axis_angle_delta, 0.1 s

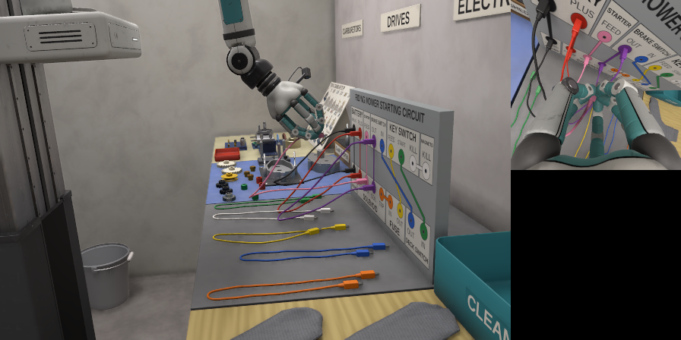R 583 131 225, 67 -14 -73, -41 -89 -21, 6, tips 0 -10 142, 8 -3 141, 5 8 141, -5 13 144, -12 -8 144. Base. Camera 375 -941 416, 5 97 -25, 100 -6 -6

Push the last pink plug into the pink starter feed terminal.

position: 4.6 0.4 -0.6; rotation: -0.02 -0.07 1.00 5.3; gripper: 0.0; thumb: 0.0 1.2 -0.8; index: -1.7 0.6 -1.3; middle: -1.1 -1.5 -1.4; ring: 0.8 -2.3 -1.7; little: 2.0 1.5 -1.7
base: 0.0 0.0 0.0
